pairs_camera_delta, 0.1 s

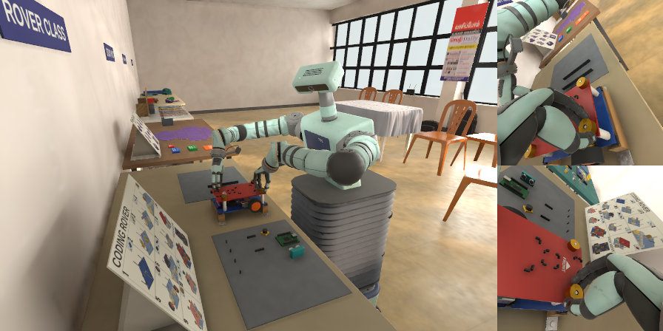R -124 82 1085, 1 93 37, -20 37 -91, 23, tips 14 23 104, 20 57 105, 5 59 105. L 55 92 1049, 2 94 34, 68 24 -70, 18, tips 13 -25 104, 20 -55 105, 5 -55 105. Base. Camera 560, -1 -94 -35

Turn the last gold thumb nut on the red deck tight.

R: position x=-2 y=-1 z=-2 rotation rx=-1.3 ry=-25.1 rz=-9.8 grip=+2 thumb thumb_x=-1 thumb_y=-3 thumb_z=+0 index index_x=-1 index_y=+0 index_z=+0 middle middle_x=+0 middle_y=-2 middle_z=+0 | L: position x=-3 y=+0 z=+1 rotation rx=+0.9 ry=+25.7 rz=+9.8 grip=-15 thumb thumb_x=+2 thumb_y=-12 thumb_z=-3 index index_x=-1 index_y=+6 index_z=-1 middle middle_x=+0 middle_y=+5 middle_z=-1 | base forward=+0 left=+0 turn_left=+0.0
